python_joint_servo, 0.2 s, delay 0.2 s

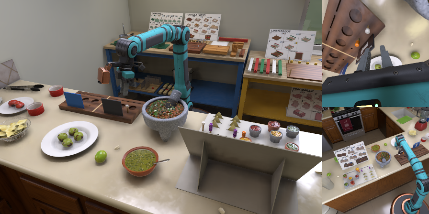R joints -12 0 87 -6 83 27, 684 112 176, 19 -6 -98, 26 97 -1, 25. Base. Camera 1301 983 738, -60 -59 -54, -68 73 -5
arm.servo_j([-0.214, 0.000, 1.511, -0.100, 1.449, 0.474])
arm.gripper.move(0.025)
base.move(0.000, 0.000, 0.000)

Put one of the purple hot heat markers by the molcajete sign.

arm.servo_j([-0.411, 0.021, 1.473, -0.105, 1.480, 0.571])
